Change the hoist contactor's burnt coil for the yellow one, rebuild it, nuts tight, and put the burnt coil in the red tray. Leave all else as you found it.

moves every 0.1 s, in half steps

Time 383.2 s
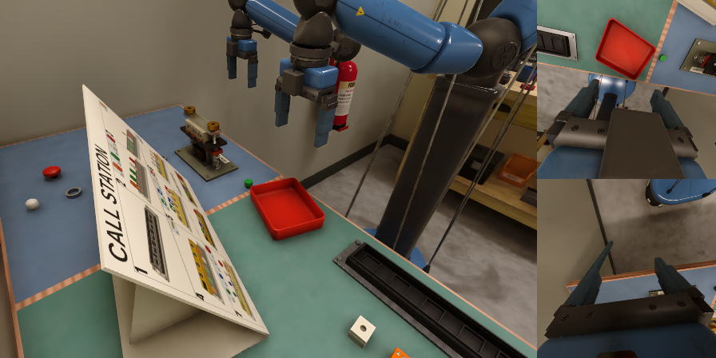C536 R482573484500600500566500425094e558538474 L518561375500600500434500575094e596521383

R500500500500500500460 L500500500500500500460
R500500500500508500460 L509500496500504500460
R500498500500518500460 L524498491500508500460
R500498500500538500500 L548500482499516502500
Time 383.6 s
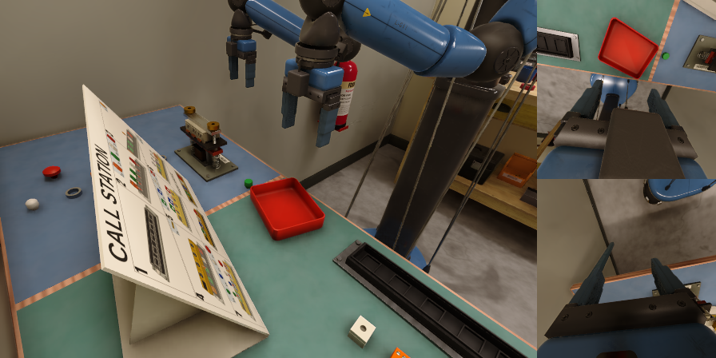C536 R482573485500600500558500419076e558538474 L522561374500600500437500578076e598522383

R502498501500560500467 L574504469500526504467
R503498499500576500500 L590504463497534510500
R503498499500584500500 L595502461495534513500
R501498498499586502500 L593504460492534514500
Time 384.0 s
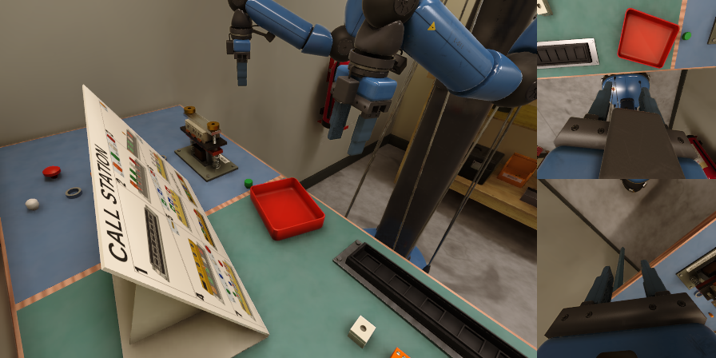C536 R482573484500600500503500400050e558538474 L541562365491600498458498591050e616533382

R500500500499586502500 L593504460491536511500
R499500502500582500500 L593504460490534508500
R499500502500576500500 L590504463489532507500
R500500500500558500500 L571504470491526504500
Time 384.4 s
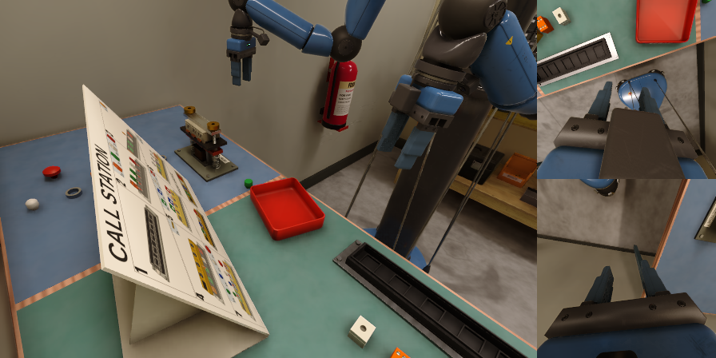C536 R482573484499600500447500415050e558538474 L561563357483598494483503598050e637540384

R500500500500534500500 L546502481495516501500
R500500500500516500500 L522500490497508501500
L508500495498504499500
hold
